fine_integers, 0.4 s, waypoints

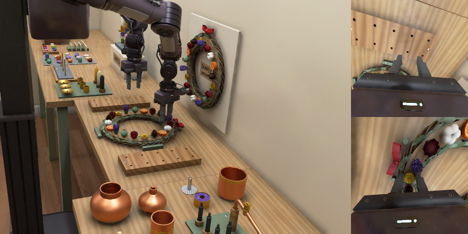R 462 26 36, 0 0 -100, -89 -46 -1, 30. L 385 257 101, 0 0 -100, 98 19 0, 38. Base. Camera -73 -1307 664, 37 84 -40, 93 -37 7
46189,2626,3620,-26754,16356,-25,2980,38495,25685,10110,19975,24214,-1,3758,0,0,0

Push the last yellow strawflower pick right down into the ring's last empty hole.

46127,2482,3526,-26793,16411,-39,4281,38569,25701,10107,19972,24212,-15,3812,-4,14,1
